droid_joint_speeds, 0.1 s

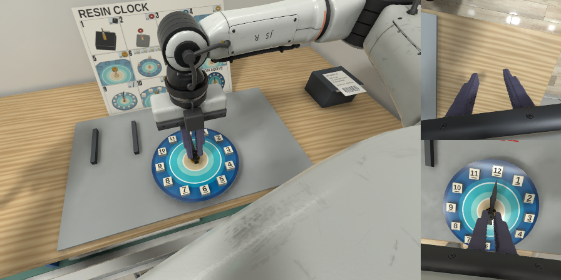R joints 93 43 -94 118 -88 88 90, 388 -153 75, 0 0 -100, -27 -96 0, 13. L joints 111 51 -110 89 -77 86 -142, 505 316 127, 1 0 -100, -5 100 0, 50. Torso joints 358. Base. Head -32 52. Camera 134 -40 470, 52 -33 -79, -53 -85 0

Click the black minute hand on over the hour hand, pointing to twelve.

[-0.04, 0.00, -0.03, 0.00, -0.05, -0.04, 0.00, 1.00, 0.00, 0.00, 0.00, 0.00, 0.00, 0.00, 0.00, 0.61, 0.000, 0.000, 0.000, 0.00, 0.00, 0.00]
